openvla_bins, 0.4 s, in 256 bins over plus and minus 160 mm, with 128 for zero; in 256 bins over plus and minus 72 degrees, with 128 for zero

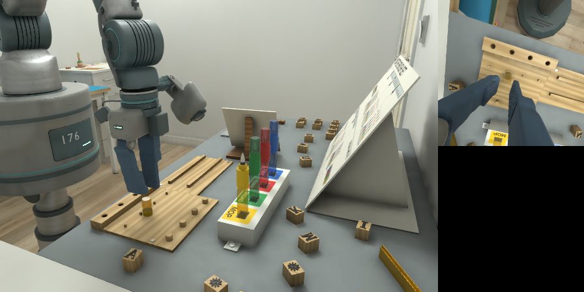R -131 68 601, 3 94 34, 42 -32 85, 23. Base. Camera 336, -2 -94 -34

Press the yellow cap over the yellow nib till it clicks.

128 136 132 128 128 128 66 128 128 128
